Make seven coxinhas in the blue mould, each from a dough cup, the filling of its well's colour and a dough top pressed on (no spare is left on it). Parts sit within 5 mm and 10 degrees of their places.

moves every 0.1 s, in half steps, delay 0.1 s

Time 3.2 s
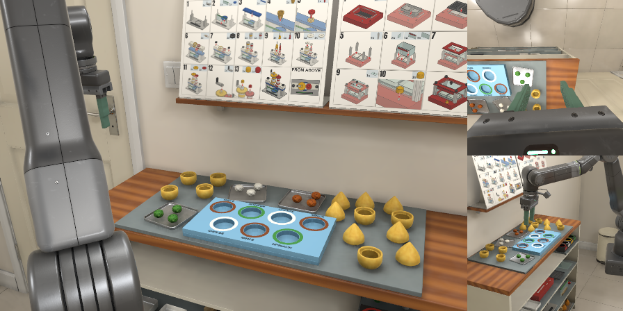C521 R418572486503600506406500534057e435488394

R566502581504506500500
R566502581503504501500
R563502581502504499500
R562502579503504498500
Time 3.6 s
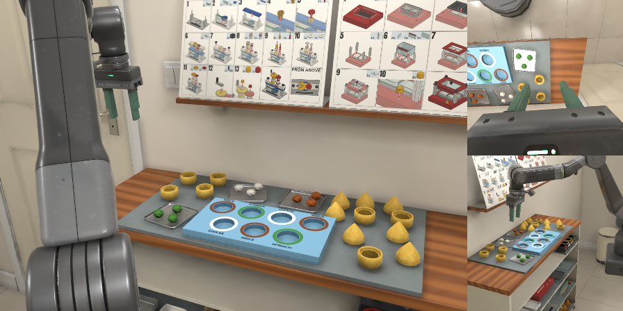C521 R432573505503600507407500538057e438496408

R561502577504506500500
R558502572504506500500
R546502558
R533500541502502499500
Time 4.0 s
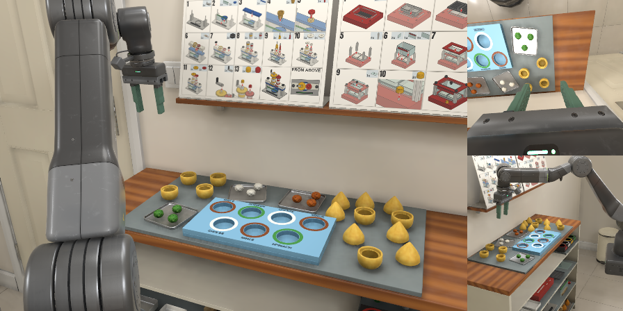C521 R445574522504600509409500541057e442507422

R519498519
hold
hold
hold
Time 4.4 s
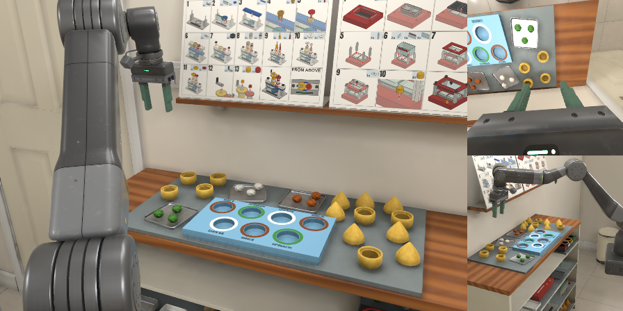C521 R448574526504600509409500542057e443512427

hold
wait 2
R501496494
hold
hold
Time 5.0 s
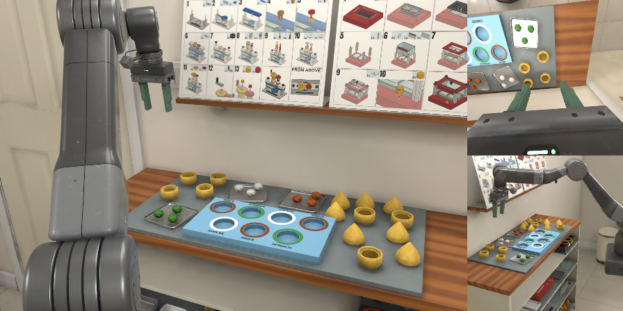C521 R448574525504599509409500542057e443511427

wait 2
R501504497
R501514497e500516500
R501524497e500530500
R501532497e500538500
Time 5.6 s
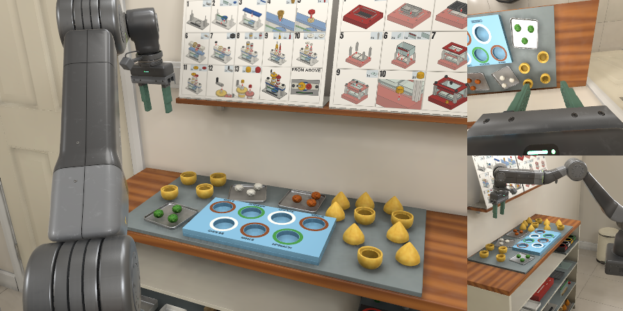C521 R448575525504599509409500542057e443512427

R502540499e500540500
R502546496e501540502
R502542496e500540500
R501540497e500540500
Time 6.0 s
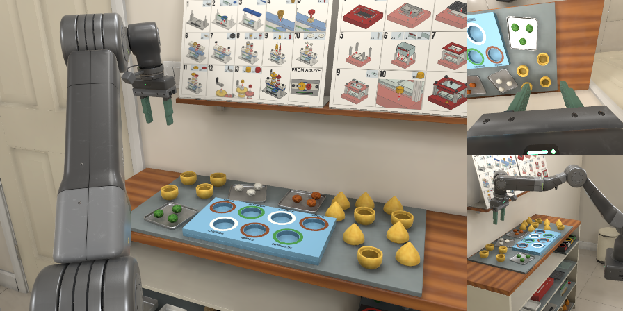C521 R448585525504599509409500542057e443520427

R502536499e501540502
R502534499e501540502
R501536497e500540500
R501536497e500540500
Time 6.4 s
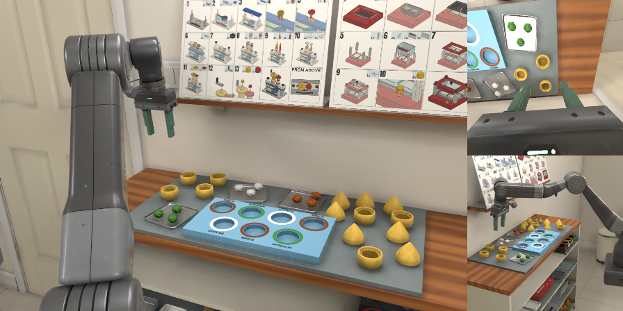C521 R448593525504599509409500542057e443529427

R501534497e500540500
R501536497e500540500
R501538497e500540500
R502536499e500540500
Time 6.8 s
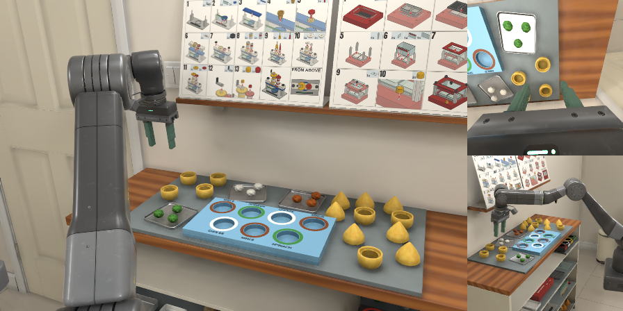C521 R448601525504599509409500542057e443537427

R502532499e501540502
R501534497e500540500
R501538497e500540500
R501536497e500540500
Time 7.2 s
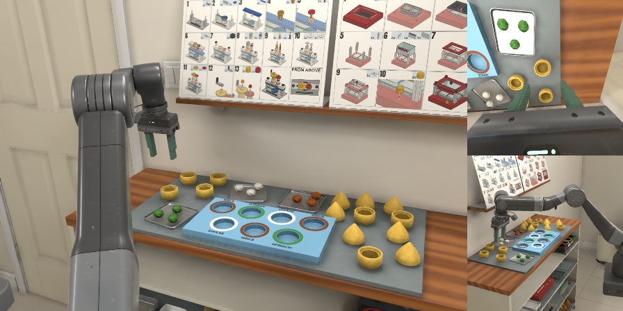C521 R448610525504599509409500542057e443546427

R502536499e500540500
R502534499e500540500
R501536497e500540500
R501536497e500540500
